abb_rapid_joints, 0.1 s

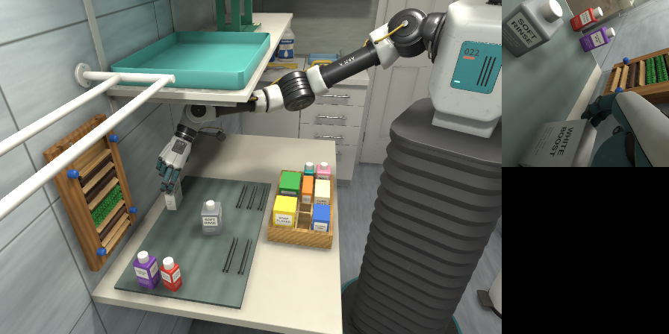R joints 32 49 47 68 -56 -81, 496 -656 102, 22 -35 -91, 85 53 0, 73, tips 15 2 124, 23 90 125, 6 91 125, -10 41 66, -21 39 60. Torso joints 437. Base. Camera 989 102 696, -64 -55 -54, -65 76 -2
MoveAbsJ [32.0,49.0,46.7,68.0,-55.8,-80.6], vmax, fine, tool0;
g_MoveTo 73.1;
Set_thumb [15.1,2.4,124.5];
Set_index [23.4,89.9,125.1];
Set_middle [6.1,90.9,125.3];
Set_ring [-10.3,40.5,66.0];
Set_little [-21.5,39.1,59.7];
Set_torso [436.9];
Set_base [0.0,0.0,0.0];

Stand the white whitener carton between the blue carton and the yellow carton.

MoveAbsJ [32.7,48.6,45.2,68.0,-55.7,-81.7], vmax, fine, tool0;
g_MoveTo 65.7;
Set_thumb [15.0,6.3,124.5];
Set_index [23.4,84.2,125.1];
Set_middle [6.1,86.1,125.3];
Set_ring [-10.3,40.5,65.9];
Set_little [-20.6,39.4,59.1];
Set_base [0.1,0.0,0.0];
